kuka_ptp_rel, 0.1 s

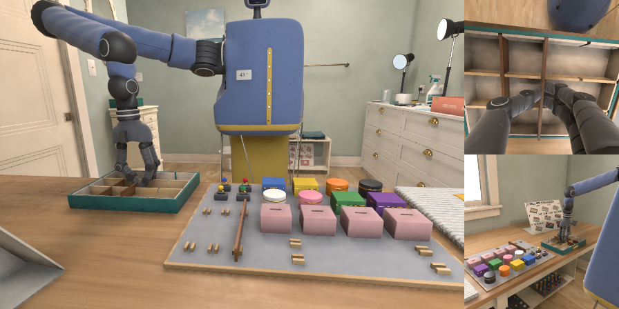R joints 113 55 -124 125 -68 3 65, 606 -316 805, 0 5 -100, -2 100 5, 0, tips 0 -11 176, 15 11 178, -15 10 178. Torso joints 585. Base. Camera 1246 64 1059, -95 -16 -26, -15 99 -2

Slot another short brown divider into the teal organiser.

PTP_REL {A1 -0.26, A2 -0.05, A3 -0.03, A4 -0.12, A5 0.15, A6 -0.21, A7 -0.08}
